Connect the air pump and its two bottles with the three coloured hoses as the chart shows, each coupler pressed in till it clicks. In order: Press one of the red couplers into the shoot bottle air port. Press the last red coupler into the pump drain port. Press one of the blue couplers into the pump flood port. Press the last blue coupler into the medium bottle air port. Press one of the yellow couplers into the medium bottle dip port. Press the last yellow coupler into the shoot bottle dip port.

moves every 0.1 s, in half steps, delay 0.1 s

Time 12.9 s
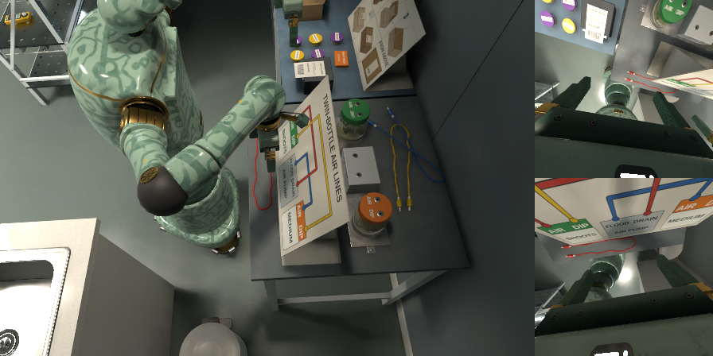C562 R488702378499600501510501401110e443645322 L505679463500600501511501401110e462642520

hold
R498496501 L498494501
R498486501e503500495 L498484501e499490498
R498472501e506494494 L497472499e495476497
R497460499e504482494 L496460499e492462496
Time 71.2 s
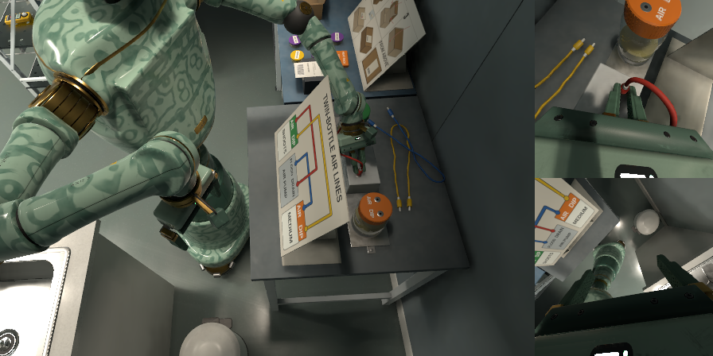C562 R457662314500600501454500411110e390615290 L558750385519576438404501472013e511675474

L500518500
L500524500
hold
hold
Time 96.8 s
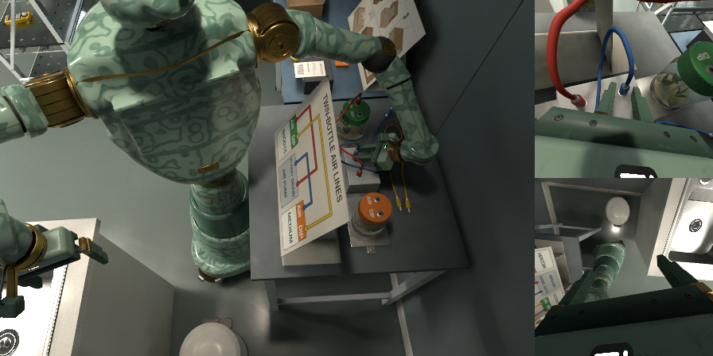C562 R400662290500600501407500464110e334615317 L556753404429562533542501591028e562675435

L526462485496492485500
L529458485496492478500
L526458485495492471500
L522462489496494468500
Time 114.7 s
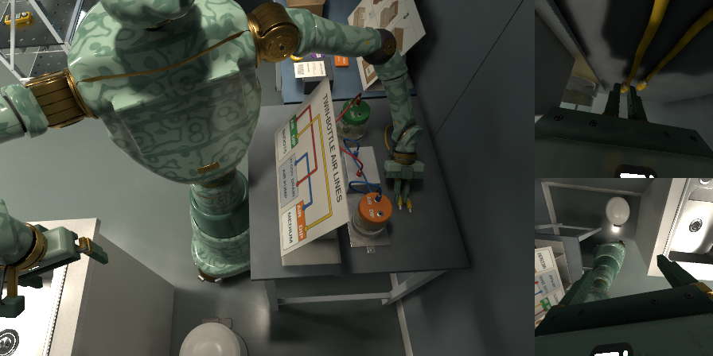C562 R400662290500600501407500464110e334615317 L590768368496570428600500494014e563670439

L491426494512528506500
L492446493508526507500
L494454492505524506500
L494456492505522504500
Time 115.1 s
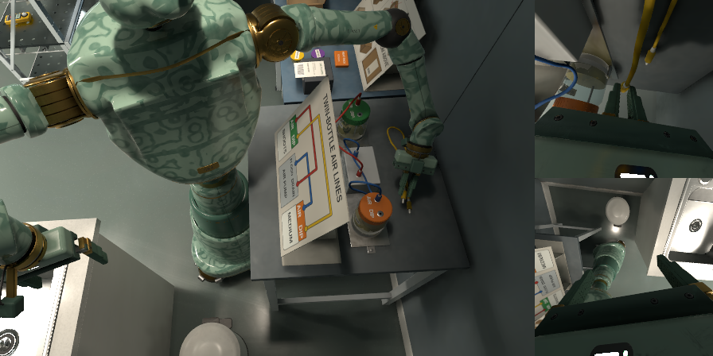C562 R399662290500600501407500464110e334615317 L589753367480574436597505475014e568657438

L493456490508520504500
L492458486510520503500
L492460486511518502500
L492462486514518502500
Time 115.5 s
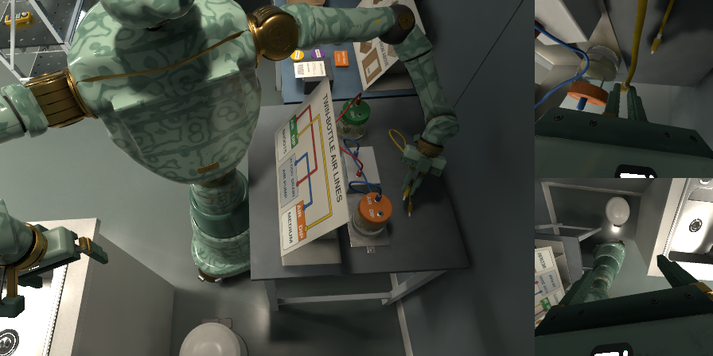C562 R400662290500600501407500464110e334615317 L588743364468577445591509461014e569653437

L489460483522512499500
L487460480531506494500
L488466481536498488500
L489474483536494485500
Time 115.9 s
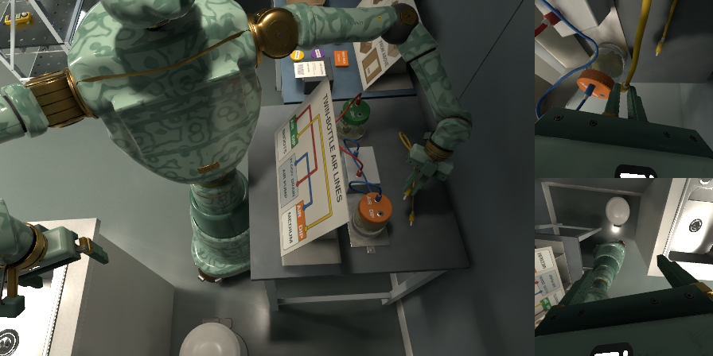C562 R400662290500600501407500464110e334615317 L586736361464583458588514454014e569651435

L490480487533490485500
L492484489532488486500e505500471
L490486490533486485500
L489486488535486486500
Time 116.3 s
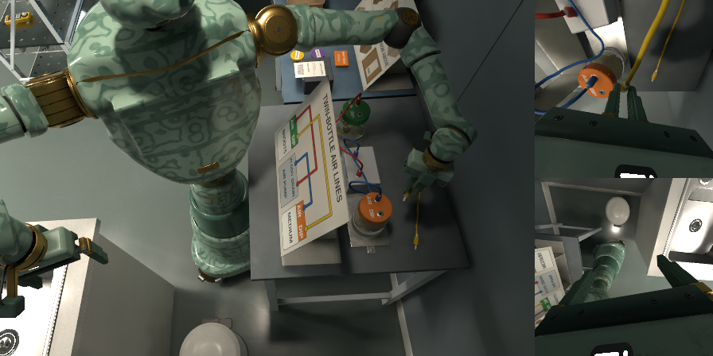C562 R400662290500600501407500464110e334615317 L583730357476595482592516464014e570651430

L487490490533486487500
L486490488533486487500
L484490489533486487500
L482490489534486489500
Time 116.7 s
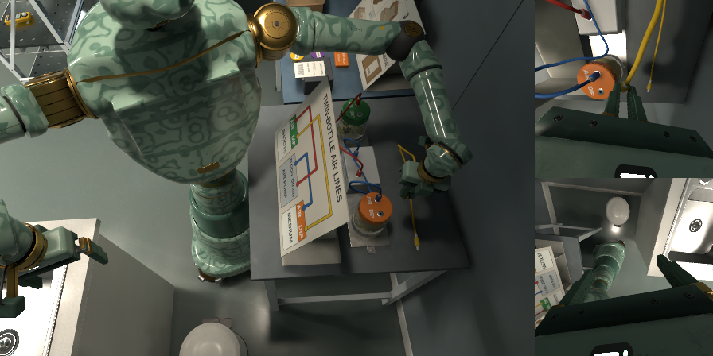C562 R400662290500600501407500464110e334615317 L581727355486599502596515476014e571653421

L479490489534488489500
L476490485536488491500
L473492485536490491500
L468492484536492491500
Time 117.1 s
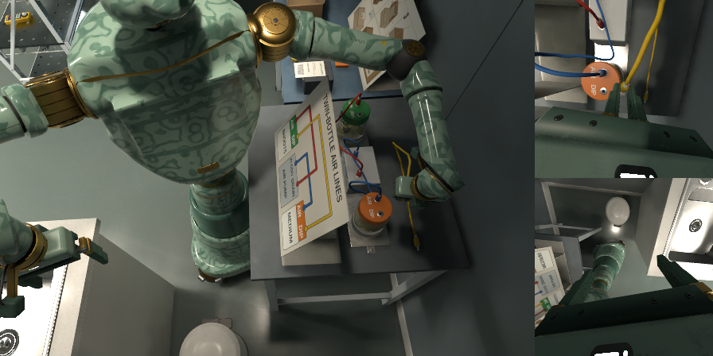C562 R400662290500600501407500464110e334615317 L576725351493596529599510490014e570655407

L465496484536494491500
L464500482534496492500
L467508483528498491500e469498426
L471516485524500492500e466498433
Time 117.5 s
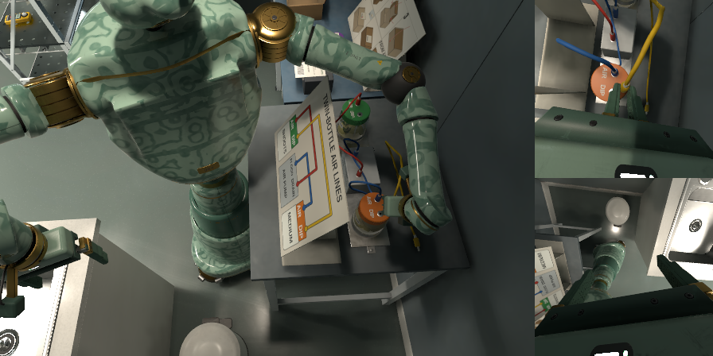C562 R400662290500600501407500464110e334615317 L569724348498585552600504497014e565655389

L480522490518502494500
L486526495514504495500
L494518499508504497500
L498506501
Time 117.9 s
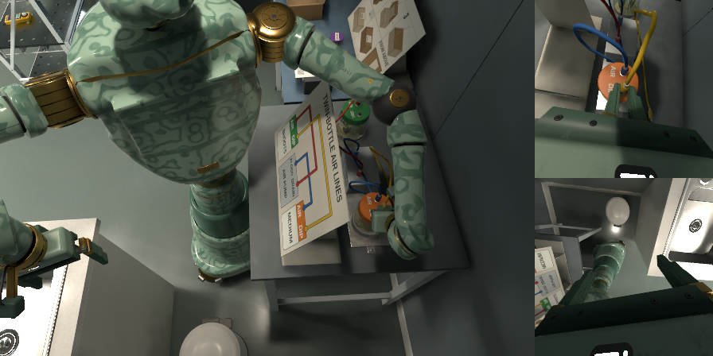C562 R400662290500600501407500464110e334615317 L565727345503577563600499497014e558656377

L500500503500500500500
L500500503
hold
L500500500
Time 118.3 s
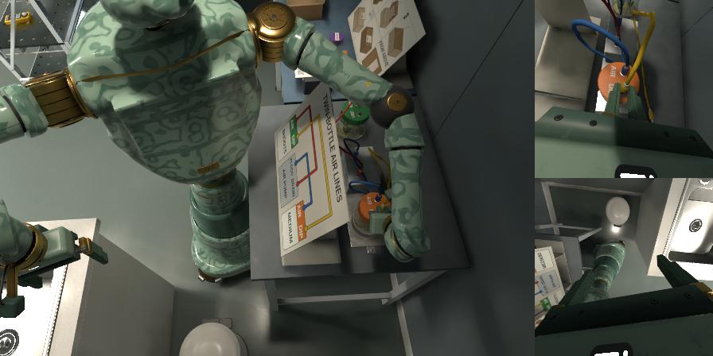C562 R400662290500600501407500464110e334615317 L565729345504576565600498496014e558657377

L503502500
L504504502502500499500
L503508500
L500512500
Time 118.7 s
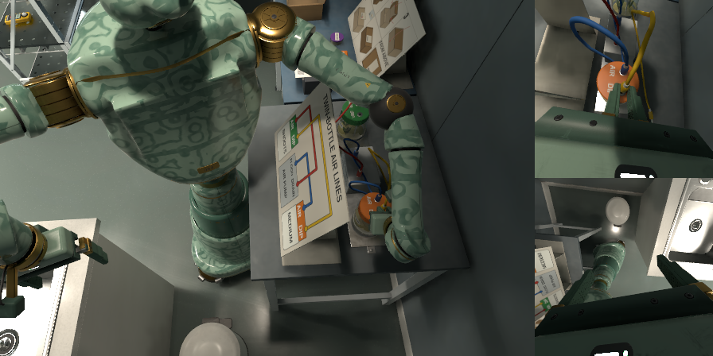C562 R400662290500600501407500464110e334615317 L565730345504576565600498496014e557657376

L500512500
L501510502
L501510502
L498512501
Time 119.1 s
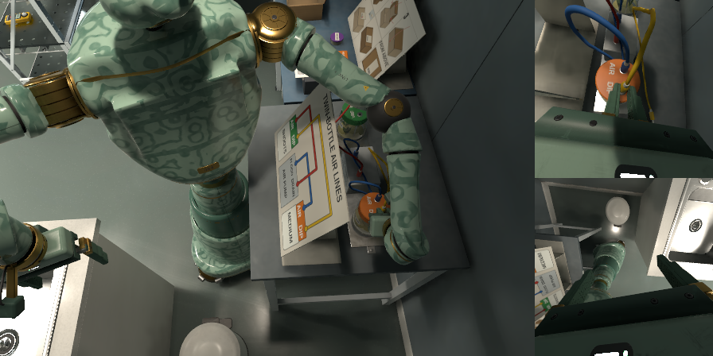C562 R400662290500600501407500464110e334615317 L565732345504576565600498496014e556659375

L500516500
L500518500
L500522500
L501526502
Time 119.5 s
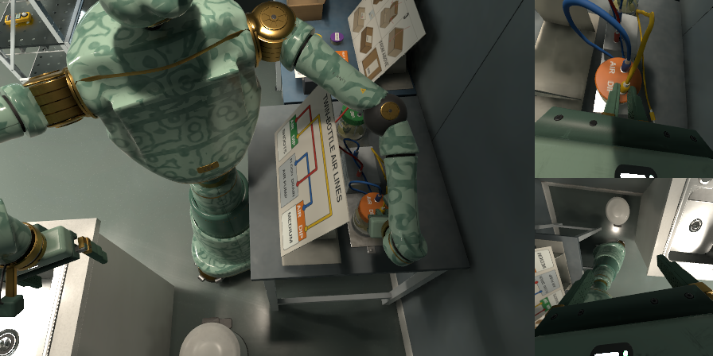C562 R399662290500600501407501464110e334615317 L565734345505575566600498496014e555661374

L501522502
hold
L501508502
L501502502
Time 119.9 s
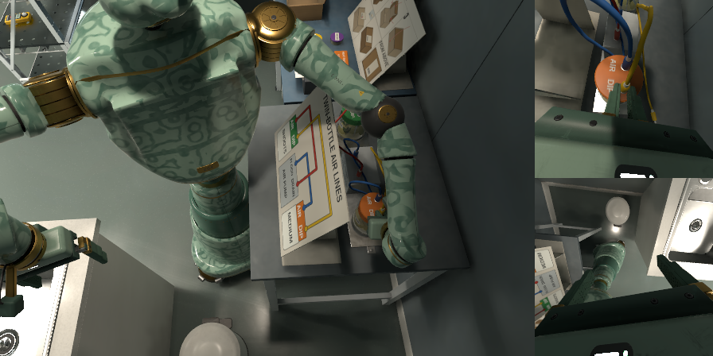C562 R399662290500600501407501464110e334615317 L565736345505575566600498496013e554662373

L501498502
L500496503
hold
hold
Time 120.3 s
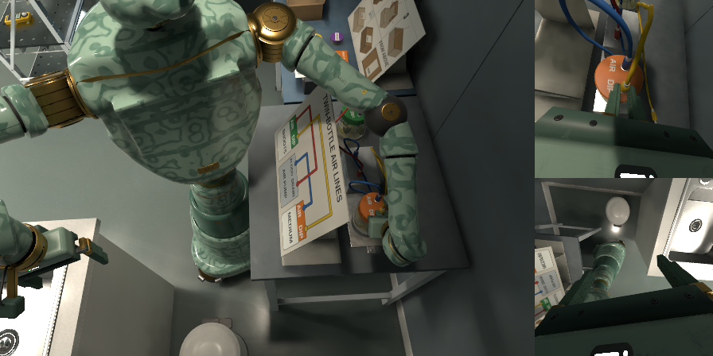C562 R400662290500600501407500464110e334615317 L565736345504576565600498496013e555661375

L501496502502500499515
hold
hold
hold
